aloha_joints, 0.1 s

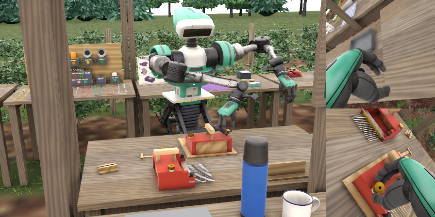R joints 94 7 -103 66 69 -105 137, 556 -69 942, 1 0 -100, 20 -98 0, 24, tips 14 27 124, 24 67 126, 6 66 126, -11 43 56, -22 42 51. L joints 32 103 -35 126 69 -49 45, 432 378 1008, 0 1 -100, -100 -8 0, 32, tips 15 -23 124, 24 -70 126, 6 -70 125, -10 -40 66, -21 -39 59. Torso joints 292. Base. Camera 1879 -912 1505, -90 35 -28, 37 93 -3
[0.557, 1.802, -0.606, 2.201, 1.207, -0.858, 0.792, 0.33, 0.015, -0.023, 0.124, 0.024, -0.070, 0.126, 0.006, -0.070, 0.125, -0.010, -0.040, 0.066, -0.021, -0.039, 0.059, 1.636, 0.124, -1.797, 1.154, 1.206, -1.832, 2.385, 0.26, 0.014, 0.027, 0.124, 0.024, 0.067, 0.126, 0.006, 0.066, 0.126, -0.011, 0.043, 0.056, -0.022, 0.042, 0.051, 0.292, 0.000, 0.000, 0.000]

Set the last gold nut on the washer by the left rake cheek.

[0.559, 1.805, -0.605, 2.203, 1.209, -0.859, 0.792, 0.33, 0.015, -0.023, 0.124, 0.024, -0.071, 0.125, 0.006, -0.071, 0.125, -0.010, -0.040, 0.065, -0.021, -0.039, 0.059, 1.703, 0.300, -1.857, 1.478, 1.073, -1.607, 2.073, 0.32, 0.014, 0.023, 0.124, 0.024, 0.070, 0.126, 0.006, 0.069, 0.126, -0.011, 0.043, 0.056, -0.021, 0.041, 0.051, 0.291, 0.000, 0.000, 0.000]
